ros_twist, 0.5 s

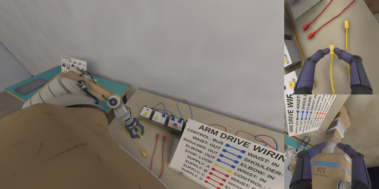R 315 -298 1280, -20 36 -91, -57 -80 -19, 28, tips 0 -23 146, 0 22 146. L 233 282 885, 21 -45 -87, -97 -1 -23, 6, tips 0 12 145, 0 -10 146. Base. Head 50 44. Camera 67 64 1526, 46 56 -69, 77 -64 0

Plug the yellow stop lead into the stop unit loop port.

right_twist: {linear: {x: 0.001, y: 0.000, z: 0.000}, angular: {x: 0.00, y: 0.00, z: 0.00}}
right_gripper: {position: 0.028}
right_thumb: {thumb_x: 0.000, thumb_y: 0.000, thumb_z: 0.000}
right_index: {index_x: 0.000, index_y: 0.000, index_z: 0.000}
left_twist: {linear: {x: 0.105, y: 0.149, z: 0.009}, angular: {x: 1.04, y: -0.57, z: -0.78}}
left_gripper: {position: 0.000}
left_thumb: {thumb_x: 0.000, thumb_y: -0.009, thumb_z: -0.007}
left_index: {index_x: 0.000, index_y: 0.010, index_z: -0.013}
cmd_vel: {linear: {x: 0.000, y: 0.000}, angular: {z: 0.000}}
head: {pan: 0.00, tilt: 0.00}
